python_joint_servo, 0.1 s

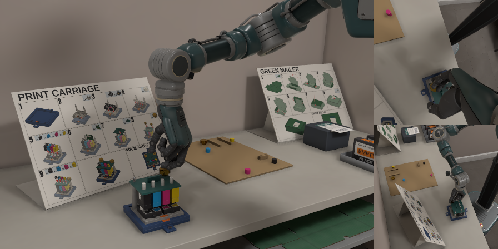R joints 58 32 -86 98 61 -81 -113, 489 -64 132, 60 0 -80, -80 -1 -60, 31, tips 15 24 124, 23 70 125, 7 70 125, -10 40 66, -21 39 60. Torso joints 912. Base. Camera 53 692 445, 42 -87 -26, -90 -44 1
arm.servo_j([1.006, 0.560, -1.504, 1.706, 1.056, -1.406, -1.977])
arm.gripper.move(0.031)
arm.move_thumb(0.015, 0.024, 0.124)
arm.move_index(0.023, 0.070, 0.125)
arm.move_middle(0.007, 0.070, 0.125)
arm.move_ring(-0.010, 0.040, 0.066)
arm.move_little(-0.021, 0.039, 0.060)
torso.move(0.912)
base.move(0.000, 0.000, 0.000)

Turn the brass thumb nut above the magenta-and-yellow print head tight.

arm.servo_j([1.029, 0.571, -1.546, 1.704, 1.077, -1.378, -2.259])
